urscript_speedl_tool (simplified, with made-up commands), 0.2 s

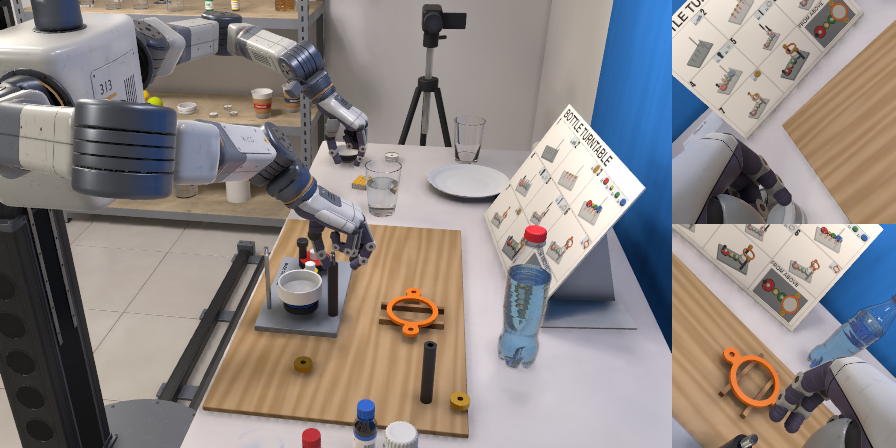R 6 547 923, 3 100 2, 100 -3 7, 30, tips 15 25 124, 24 70 125, 6 70 125, -10 41 60, -22 39 55. L 24 537 1323, 0 100 0, -96 0 28, 14, tips 15 -26 124, 15 -68 126, 6 -43 74, -9 -40 66, -21 -39 59. Camera 689, 0 46 89, 100 0 0

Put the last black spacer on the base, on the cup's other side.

right: speedl(in_tool([-0.199, 0.120, -0.029, 0.04, -0.01, 0.00]), a=5)
right: rq_move(176)
right: set_thumb([0.000, 0.000, 0.000])
right: set_index([0.000, 0.000, 0.000])
right: set_middle([0.000, 0.000, 0.000])
right: set_ring([0.000, -0.005, 0.022])
right: set_little([0.003, 0.001, 0.007])
left: speedl(in_tool([0.000, 0.000, 0.000, 0.00, 0.00, 0.00]), a=5)
left: rq_move(217)
left: set_thumb([0.000, 0.000, 0.000])
left: set_index([0.000, 0.000, 0.000])
left: set_middle([0.000, 0.000, 0.000])
left: set_ring([0.000, 0.000, 0.000])
left: set_little([0.000, 0.000, 0.000])
